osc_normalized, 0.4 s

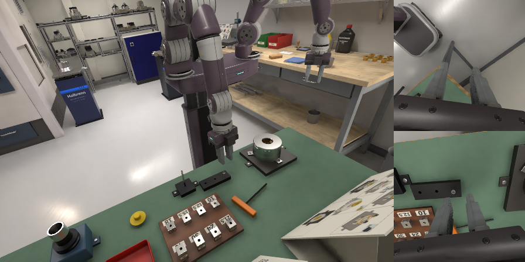R 415 -197 940, 7 1 -100, -8 100 0, 26. L 296 388 1061, -1 0 -100, 78 62 0, 40. Base. Camera 874 -486 1420, -78 32 -54, 45 89 -12

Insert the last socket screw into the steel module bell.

[0.003, -0.061, -0.075, 0.001, 0.083, -0.035, 0.45, 0.000, -0.002, 0.001, 0.000, 0.000, 0.000, 0.15, 0.000, 0.000, 0.000]
